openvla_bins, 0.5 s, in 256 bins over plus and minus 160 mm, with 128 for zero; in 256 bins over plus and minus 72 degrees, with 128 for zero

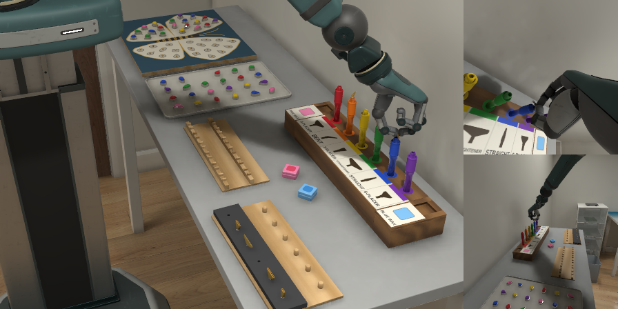R 302 -29 1164, 1 91 41, 100 -2 2, 0, tips 18 38 107, 19 52 108, 7 44 64. Base. Camera 747, -1 -84 -55

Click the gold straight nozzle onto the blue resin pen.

128 118 121 128 128 128 0 128 128 128 128 128 128 128 128 128 128 128 128
